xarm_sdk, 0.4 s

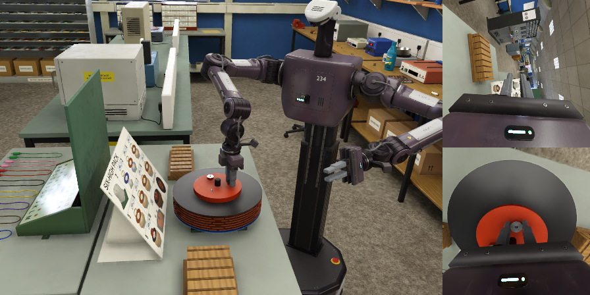R 542 -133 971, 0 0 -100, 57 82 0, 25. L 596 230 1142, 89 -44 -7, -6 -26 96, 16. Base. Camera 1569 449 1680, -77 -47 -44, -53 85 2
right.set_servo_cartesian([542.0, -133.3, 971.0, 179.9, -0.1, 145.1])
right.set_gripper_position(191)
left.set_servo_cartesian([596.5, 229.8, 1141.6, 94.0, -14.9, 62.6])
left.set_gripper_position(121)
base.move(0.0, 0.0, 0.0)

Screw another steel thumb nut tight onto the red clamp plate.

right.set_servo_cartesian([541.1, -133.2, 970.3, 180.0, 0.0, 94.3])
right.set_gripper_position(2)
left.set_servo_cartesian([596.4, 229.4, 1142.1, 94.0, -15.0, 62.6])
